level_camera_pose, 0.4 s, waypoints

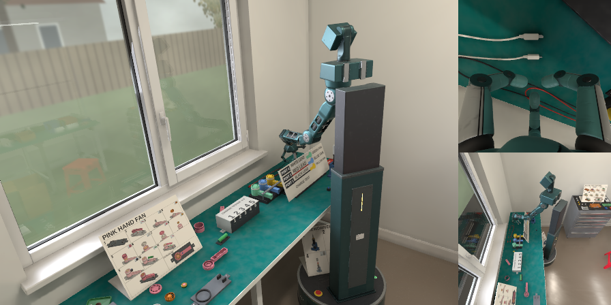R 352 975 2156, 0 100 0, -65 0 -76, 27, tips 0 -22 136, 19 11 136, -19 11 136. Base. Camera 1803, -4 37 93, 100 10 0
R588744789500600500435500424027t500500500i500500500m500500500 B500500500

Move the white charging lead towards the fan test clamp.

R597760788500600500435500424028
